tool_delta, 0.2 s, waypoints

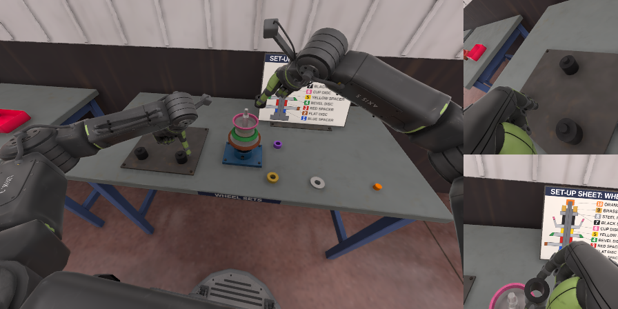R 92 266 467, -48 85 20, 40 0 92, 18, tips 15 24 124, 15 70 125, 7 45 62, -10 43 56, -22 42 51. L -193 424 426, 0 100 0, 79 0 -62, 71, tips 15 12 123, 15 -104 124, 6 -44 74, -10 -40 66, -21 -39 60. Base. Camera 1342, 0 74 67, 100 0 0

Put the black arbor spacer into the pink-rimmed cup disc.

R503500502500500500485t500507499i500493498m500500500r500499501l501499501 L500500500t500500501i501499500m500501499l500500500 B500500500
